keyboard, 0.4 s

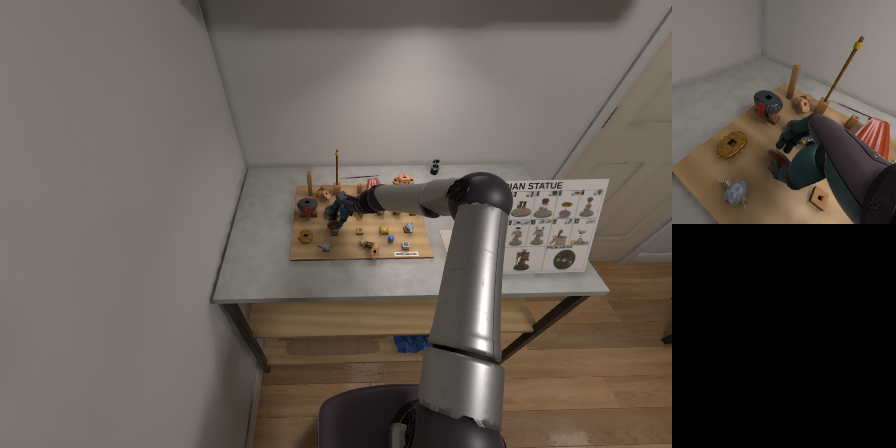R -3 758 682, -40 90 -14, -28 3 96, 22, tips 15 28 124, 23 65 126, 7 66 125, -10 40 66, -21 39 59. Base. Camera 828, 0 75 66, 100 0 0

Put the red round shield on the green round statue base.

> a2 r1 w1 i1 l13
